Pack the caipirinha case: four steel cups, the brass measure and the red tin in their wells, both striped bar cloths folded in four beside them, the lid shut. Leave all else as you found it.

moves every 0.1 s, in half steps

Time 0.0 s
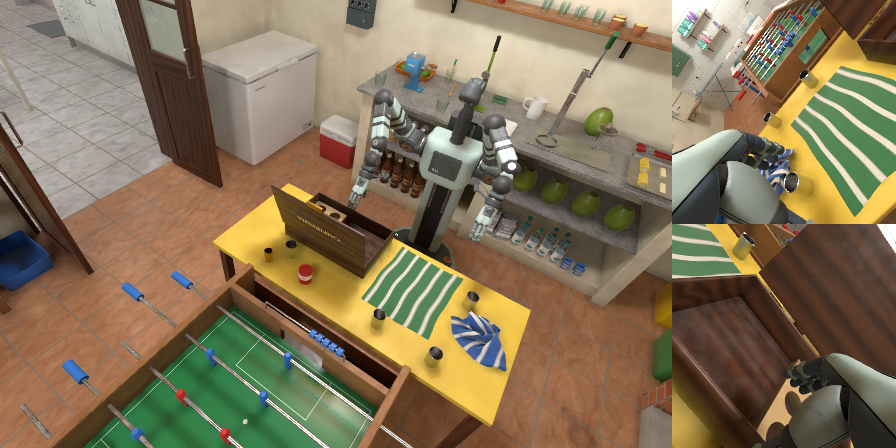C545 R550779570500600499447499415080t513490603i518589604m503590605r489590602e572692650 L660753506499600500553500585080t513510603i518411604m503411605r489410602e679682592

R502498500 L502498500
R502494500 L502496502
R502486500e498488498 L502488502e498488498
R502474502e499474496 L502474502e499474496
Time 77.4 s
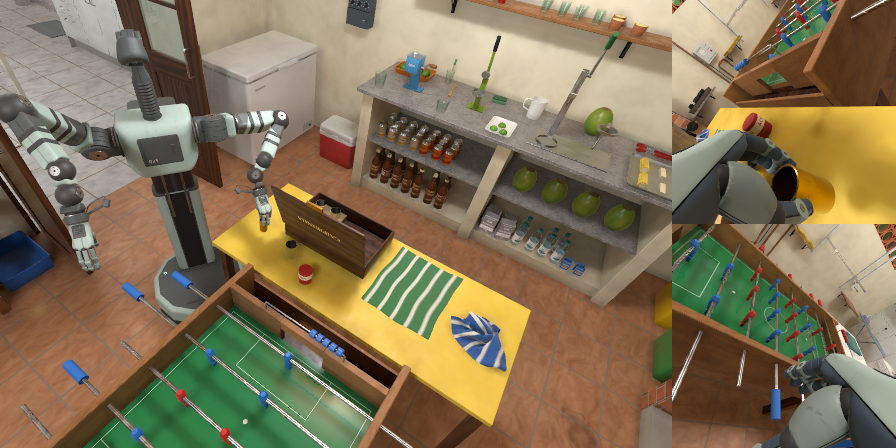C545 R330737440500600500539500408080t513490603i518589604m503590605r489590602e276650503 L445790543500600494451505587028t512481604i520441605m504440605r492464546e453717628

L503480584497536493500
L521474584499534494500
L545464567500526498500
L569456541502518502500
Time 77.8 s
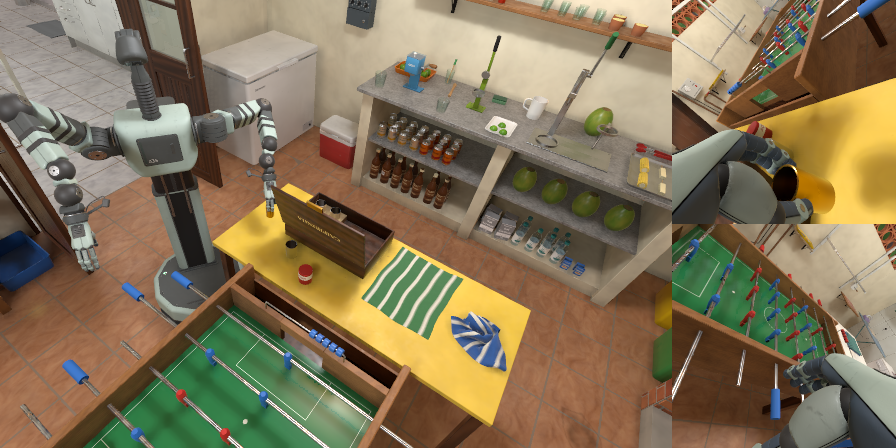C545 R329737440500600499539499408080t513490603i518589604m503590605r489590602e276650502 L453783559501600494472507596028t512481604i520441605m504440605r492464546e432716649

L582456517503512507500
L588458500503506507500
L592468489503500505500
L592482480504496503500
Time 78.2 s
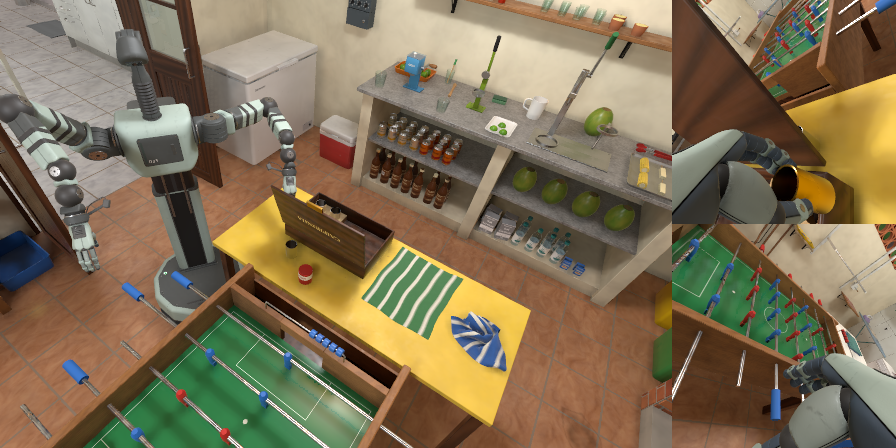C545 R330737439500600500539500408080t513490603i518589604m503590605r489590602e277650502 L473775558497600495475504597028t512481604i520441605m504440605r492464546e439711645

L577510471506492499500
L560540468508488493500
L536556475506490493500
L512556490
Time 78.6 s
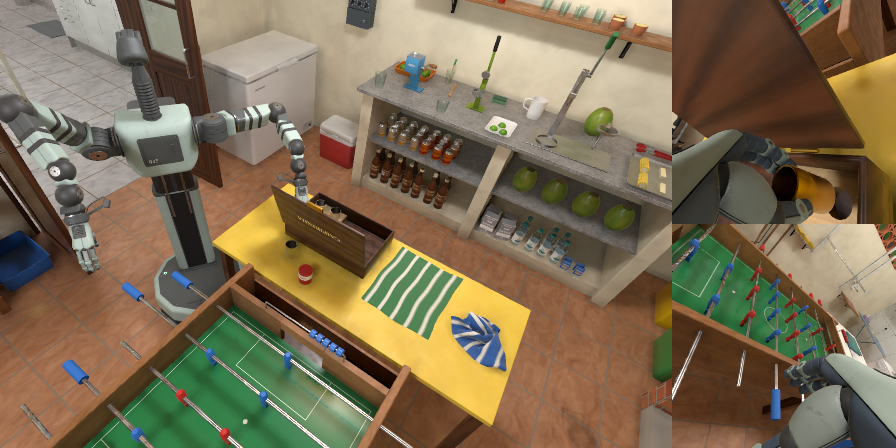C545 R330737439500600500539500408080t513490603i518589604m503590605r489590602e276650502 L485784552499600500469500595028t512481604i520441605m504440605r492464546e450711634

L500548500
L495538503m501514494
L495522503
L498508502
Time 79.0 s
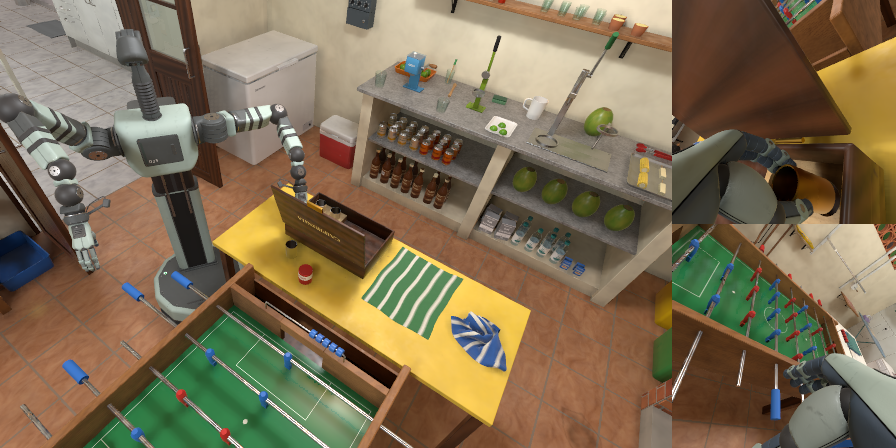C545 R330737440500600499539499408080t513490603i518589604m503590605r489590602e276650503 L485792553499600500469500595028t512481604i520441605m506440605r492464546e451711632

hold
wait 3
L496496501
hold
L496496499
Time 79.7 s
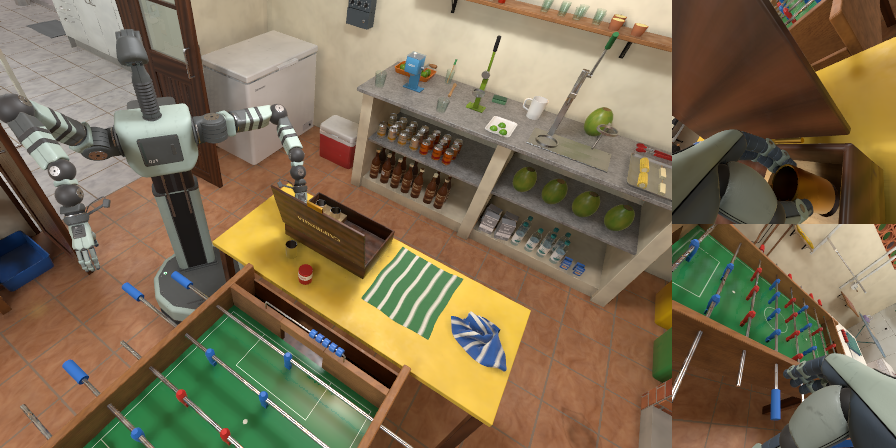C545 R330737440500600500539499408080t513490603i518589604m503590605r489590602e276650502 L485792553500600500469500595028t512481604i520441605m506440605r492464546e451711632

hold
hold
hold
L502500498
L507500497t504474491m499514495
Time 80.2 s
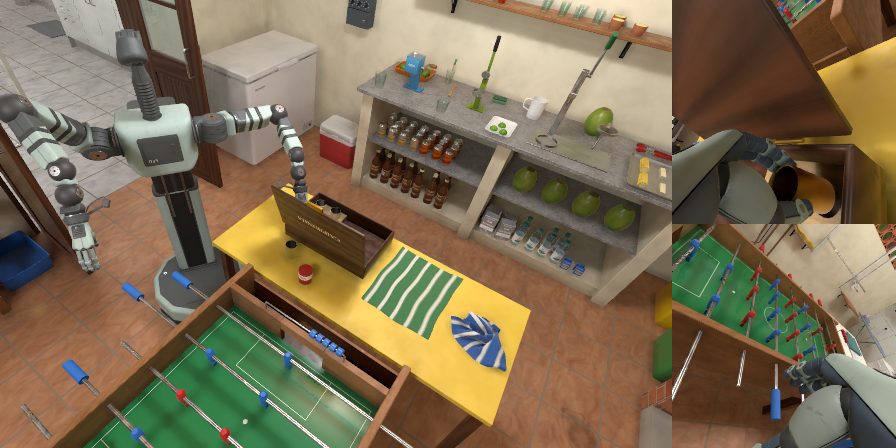C545 R330737440500600500539499408080t513490603i518589604m503590605r489590602e276650502 L485792552500600500469500595028t512481604i520441605m506440605r492464546e452711631

L505500497
hold
hold
hold
